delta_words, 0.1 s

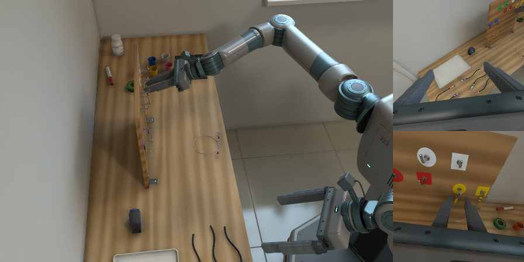R -178 1053 1185, -91 41 0, -1 -2 100, 32. L 184 842 485, -76 60 26, 38 8 92, 128. Base. Camera 1289, 0 74 67, 100 0 0

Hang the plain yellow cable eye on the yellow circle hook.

R right 28 away 3 tipaway 0 L right 0 tipaway 0
